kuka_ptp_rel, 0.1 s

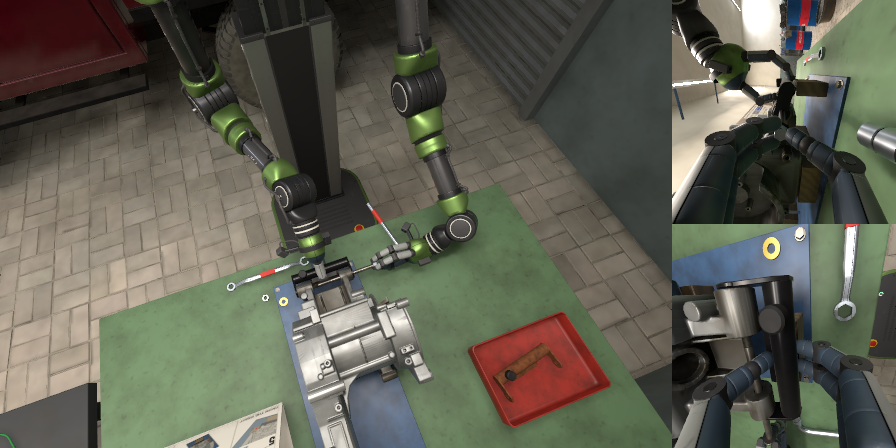R joints -20 -12 104 -27 -41 -146, 491 -115 864, 27 1 -96, -96 1 -27, 21, tips 0 -19 144, 12 19 146, -12 19 146. L joints 4 19 44 53 -74 -117, 527 32 863, 0 -100 1, 5 -1 -100, 4, tips 0 10 143, 12 -11 145, -12 -11 146. Torso joints 725. Base. Camera 769 -126 1682, -43 10 -90, 33 94 -5

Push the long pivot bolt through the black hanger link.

R: GRIP(6.2)
L: PTP_REL {A1 -0.09, A2 0.06, A3 -0.17, A4 0.06, A5 0.14, A6 -0.05}
L: GRIP(0.0)
